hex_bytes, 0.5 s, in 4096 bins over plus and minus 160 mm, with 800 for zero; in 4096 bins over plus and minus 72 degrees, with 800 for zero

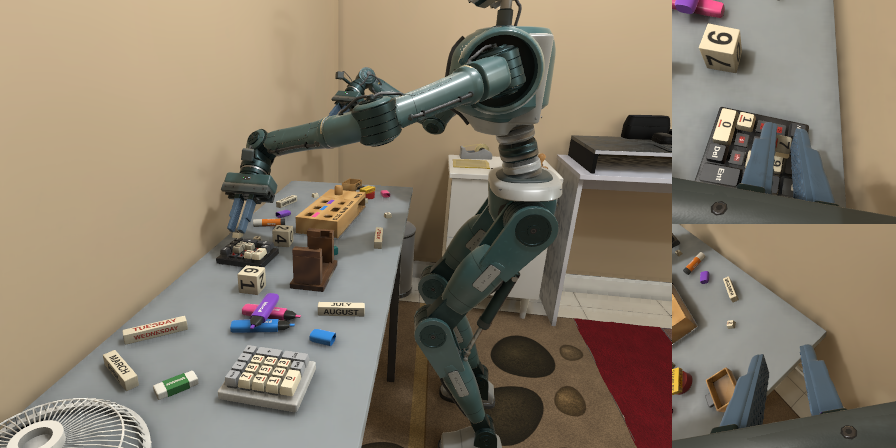R -11 218 1631, -56 64 -52, -68 0 74, 29. L -214 350 928, -21 71 -67, -95 1 30, 15. Base. Camera 426, 0 35 94, 100 0 0

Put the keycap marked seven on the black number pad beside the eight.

800800800800800800BC78177F39808078007F2E92800800800
